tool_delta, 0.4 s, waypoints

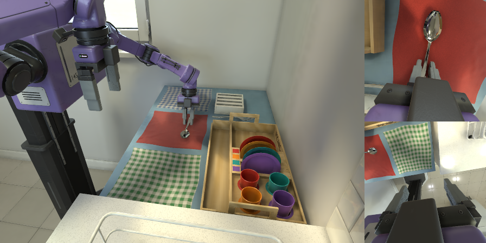R -189 238 498, 0 100 0, -17 0 -98, 94. L 15 565 885, -4 97 -24, -98 0 17, 21. Base. Camera 1405, -1 54 84, 100 2 0

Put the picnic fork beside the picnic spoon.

R500500500 L503496463501500495500 B500500500
